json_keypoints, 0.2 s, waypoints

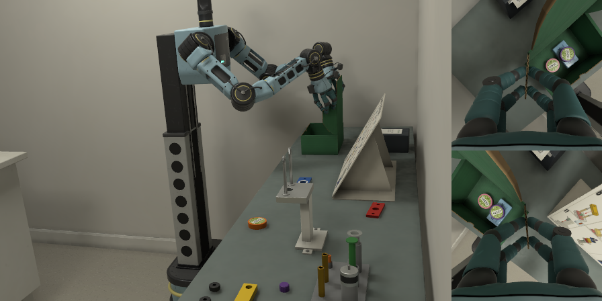R 566 -88 201, 25 20 -95, 63 -78 1, 0, tips 18 -7 131, 19 7 131, -19 9 131, -19 -5 130. L 574 180 201, 27 -25 -93, -68 -73 0, 0, tips 18 8 131, 19 -6 131, -19 -8 131, -19 6 130. Base. Camera 779 -2093 610, -30 92 -27, 95 29 -8
{"right": {"points": [535.7, -112.1, 314.9, 559.8, -80.5, 201.2, 572.4, -96.0, 201.3], "thumb": [18.4, -7.5, 131.0], "index": [18.6, 6.8, 130.8], "middle": [-18.6, 8.9, 131.0], "ring": [-18.6, -5.3, 130.0]}, "left": {"points": [540.6, 209.9, 312.7, 566.8, 172.6, 201.3, 580.4, 187.2, 201.4], "thumb": [18.4, 7.7, 131.0], "index": [18.6, -6.4, 130.8], "middle": [-18.6, -8.2, 131.3], "ring": [-18.6, 6.1, 130.1]}, "base": [0.0, 0.0, 0.000]}

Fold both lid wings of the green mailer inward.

{"right": {"points": [525.2, -94.5, 314.8, 555.8, -69.3, 201.0, 564.4, -87.3, 201.2], "thumb": [18.4, 1.8, 126.8], "index": [18.6, -4.1, 125.6], "middle": [-18.6, -6.0, 124.7], "ring": [-18.6, 3.3, 125.9]}, "left": {"points": [527.5, 191.7, 312.3, 562.1, 161.5, 201.0, 571.9, 179.0, 201.1], "thumb": [18.5, -1.5, 127.3], "index": [18.6, 5.9, 125.1], "middle": [-18.6, 7.5, 123.9], "ring": [-18.6, -3.0, 126.0]}, "base": [0.0, -0.1, 0.000]}
